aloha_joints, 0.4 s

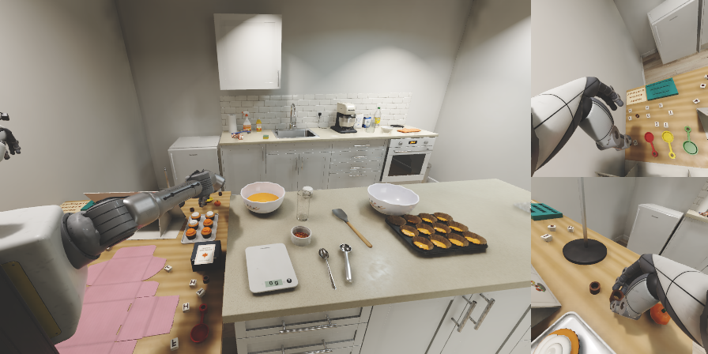R joints 57 64 -72 40 136 -42 -23, 722 -607 50, 4 39 -92, 99 -10 0, 18, tips 16 33 134, 25 67 135, 7 67 135, -11 46 60. L joints 104 43 -66 48 -102 81 -152, 802 134 493, 0 0 -100, -100 0 0, 61, tips 12 -12 134, 26 -89 135, 7 -90 135, -11 -43 71. Torso joints 736. Base. Camera -533 -347 779, 79 -46 -41, -51 -86 -1
[1.815, 0.745, -1.146, 0.841, -1.779, 1.406, -2.653, 0.59, 0.012, -0.012, 0.134, 0.026, -0.089, 0.135, 0.007, -0.090, 0.135, -0.011, -0.043, 0.071, 0.986, 1.125, -1.250, 0.703, 2.366, -0.731, -0.397, 0.17, 0.016, 0.033, 0.134, 0.025, 0.067, 0.135, 0.007, 0.067, 0.135, -0.011, 0.046, 0.060, 0.736, 0.000, 0.000, 0.000]

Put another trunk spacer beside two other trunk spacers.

[1.815, 0.746, -1.146, 0.843, -1.779, 1.407, -2.652, 0.59, 0.012, -0.012, 0.134, 0.025, -0.089, 0.135, 0.007, -0.090, 0.135, -0.011, -0.043, 0.072, 0.987, 1.138, -1.264, 0.740, 2.364, -0.709, -0.378, 0.03, 0.013, 0.045, 0.130, 0.024, 0.062, 0.134, 0.007, 0.061, 0.133, -0.011, 0.045, 0.061, 0.736, 0.000, 0.000, 0.000]
